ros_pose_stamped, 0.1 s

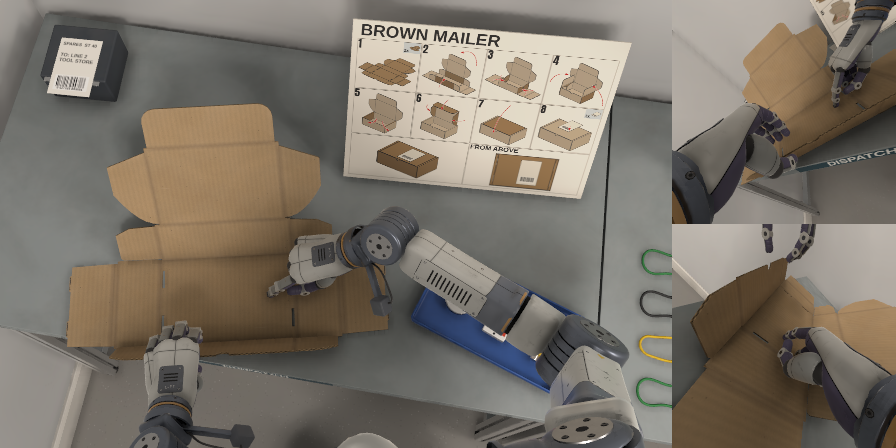R 466 -34 0, 3 15 -99, 21 97 15, 0, tips 32 78 94, 29 110 122, 5 40 64, -10 38 59, -22 37 55. L 385 166 90, 32 -7 -95, -92 21 -33, 31, tips 16 -24 124, 21 -70 125, 4 -70 125, -12 -70 122, -28 -73 109. Camera 129 4 1245, 32 -9 -94, -29 -96 -1
right_pose: {position: {x: 0.4660, y: -0.0337, z: 0.0003}, orientation: {x: 0.105, y: 0.992, z: 0.075, w: 0.008}}
right_gripper: {position: 0.0000}
right_thumb: {thumb_x: 0.0323, thumb_y: 0.0783, thumb_z: 0.0945}
right_index: {index_x: 0.0287, index_y: 0.1101, index_z: 0.1216}
right_middle: {middle_x: 0.0052, middle_y: 0.0402, middle_z: 0.0642}
right_ring: {ring_x: -0.0100, ring_y: 0.0378, ring_z: 0.0587}
right_little: {little_x: -0.0220, little_y: 0.0373, little_z: 0.0547}
left_pose: {position: {x: 0.3846, y: 0.1664, z: 0.0899}, orientation: {x: -0.614, y: 0.772, z: -0.129, w: 0.103}}
left_gripper: {position: 0.0309}
left_thumb: {thumb_x: 0.0158, thumb_y: -0.0240, thumb_z: 0.1240}
left_index: {index_x: 0.0210, index_y: -0.0699, index_z: 0.1252}
left_middle: {middle_x: 0.0038, middle_y: -0.0700, middle_z: 0.1253}
left_ring: {ring_x: -0.0122, ring_y: -0.0705, ring_z: 0.1217}
left_little: {little_x: -0.0278, little_y: -0.0727, little_z: 0.1092}

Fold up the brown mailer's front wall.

right_pose: {position: {x: 0.4632, y: -0.0377, z: -0.0118}, orientation: {x: 0.101, y: 0.994, z: 0.050, w: 0.004}}
right_thumb: {thumb_x: 0.0330, thumb_y: 0.0787, thumb_z: 0.0941}
right_index: {index_x: 0.0288, index_y: 0.0910, index_z: 0.1256}
right_middle: {middle_x: 0.0052, middle_y: 0.0402, middle_z: 0.0641}
right_ring: {ring_x: -0.0100, ring_y: 0.0378, ring_z: 0.0586}
right_little: {little_x: -0.0217, little_y: 0.0374, little_z: 0.0547}
left_pose: {position: {x: 0.3970, y: 0.1891, z: 0.1097}, orientation: {x: -0.538, y: 0.831, z: -0.112, w: 0.083}}
left_gripper: {position: 0.0310}
left_thumb: {thumb_x: 0.0154, thumb_y: -0.0235, thumb_z: 0.1247}
left_middle: {middle_x: 0.0037, middle_y: -0.0702, middle_z: 0.1250}
left_ring: {ring_x: -0.0124, ring_y: -0.0706, ring_z: 0.1214}
left_little: {little_x: -0.0276, little_y: -0.0726, little_z: 0.1094}
